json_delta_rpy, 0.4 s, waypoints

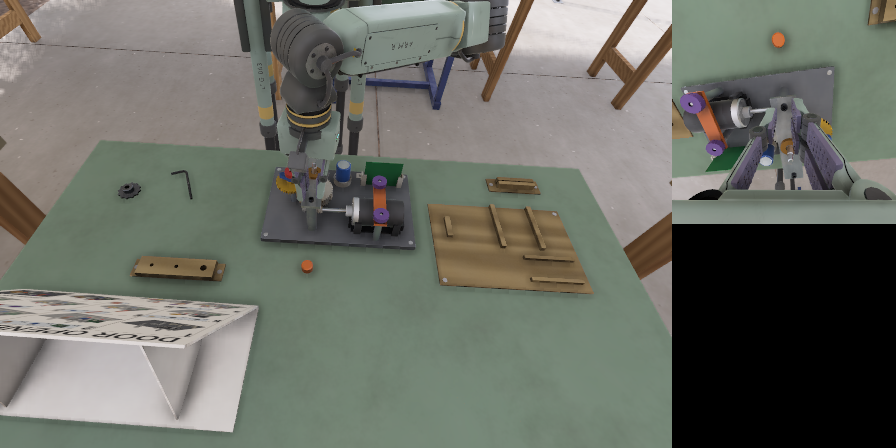R 609 -46 964, -1 1 -100, -32 -95 0, 18. Base. Camera 1025 -79 1411, -59 12 -80, 14 99 4

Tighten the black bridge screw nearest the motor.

{"arm": {"position": {"x": -0.1, "y": -0.3, "z": -2.8}, "rotation": {"roll": 0.0, "pitch": -0.1, "yaw": 0.3}}}
